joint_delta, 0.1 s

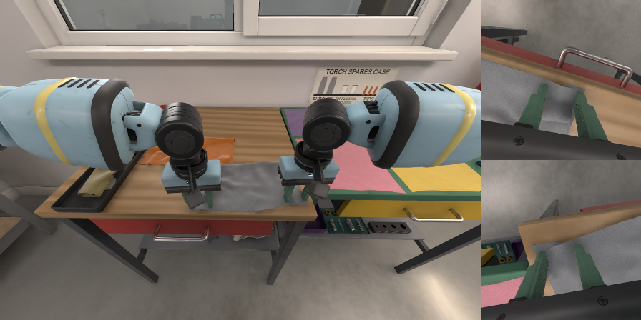R joints 143 36 -105 109 100 -80 67, 499 -143 796, 0 1 -100, -6 100 1, 36. L joints 145 28 -107 110 103 -77 82, 480 97 796, 0 1 -100, -7 100 1, 36. Torso joints 242. Base. Head 0 42. Camera 247 0 1148, 74 0 -67, 0 -100 0

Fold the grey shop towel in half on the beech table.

R500505500502499499497504 L499505499503498500498504
